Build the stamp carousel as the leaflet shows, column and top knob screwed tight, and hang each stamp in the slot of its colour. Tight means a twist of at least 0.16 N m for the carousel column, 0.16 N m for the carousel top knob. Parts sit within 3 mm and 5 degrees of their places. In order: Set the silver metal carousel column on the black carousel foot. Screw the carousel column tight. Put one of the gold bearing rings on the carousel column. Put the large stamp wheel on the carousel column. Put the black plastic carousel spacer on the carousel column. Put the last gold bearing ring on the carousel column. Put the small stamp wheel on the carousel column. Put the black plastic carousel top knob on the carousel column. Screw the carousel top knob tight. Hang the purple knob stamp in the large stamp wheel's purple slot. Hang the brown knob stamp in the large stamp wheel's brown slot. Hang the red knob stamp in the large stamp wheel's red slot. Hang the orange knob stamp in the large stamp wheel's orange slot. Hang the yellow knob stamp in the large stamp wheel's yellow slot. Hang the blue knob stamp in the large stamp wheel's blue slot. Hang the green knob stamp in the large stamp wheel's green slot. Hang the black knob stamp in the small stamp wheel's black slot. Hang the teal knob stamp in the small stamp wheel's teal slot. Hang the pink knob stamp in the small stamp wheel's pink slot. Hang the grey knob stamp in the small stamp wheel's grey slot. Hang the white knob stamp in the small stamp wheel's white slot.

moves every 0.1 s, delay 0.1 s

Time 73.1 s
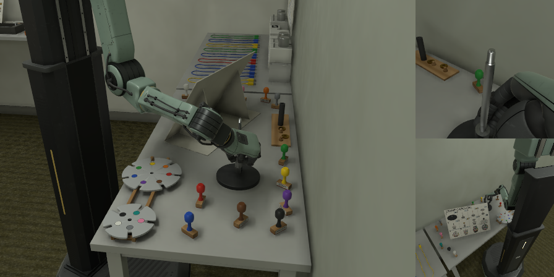C528 R521661521495587549600501509013t519540648i531572650m508573649r487549572e432603544

R496501502500536500500
R497501502500530500500
R498500502500517499500r500501498
R500500501499506499500
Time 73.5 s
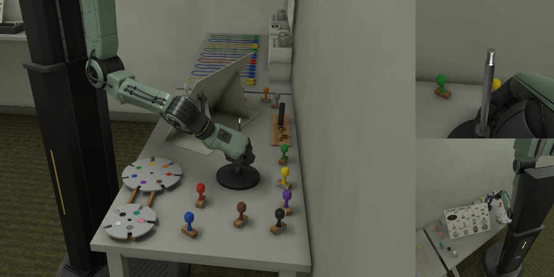C528 R520661521522587545590501456013t519540648i531572650m508573649r486550569e414604561

hold
R500500500500500500500t503512497i499492497m500495498
Rt502508498i499495498m500497499
Rt500502500i500499500m500499500
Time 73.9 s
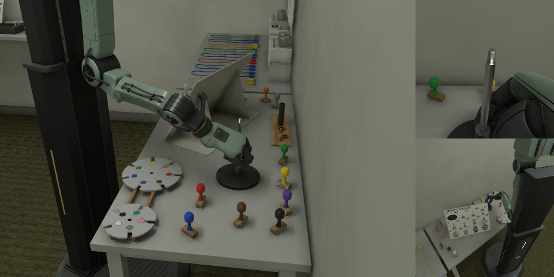C528 R520661521524587543587500451013t519540648i531572650m508573649r486551567e412603562

Rt500499500i500501500m500501500
hold
Ri500501500m500501500
Rt500499500m500501500
Rt500496500i499504500m500504500
Rt501494500i499507500m500506500r500498505
Ri500505499r500499506
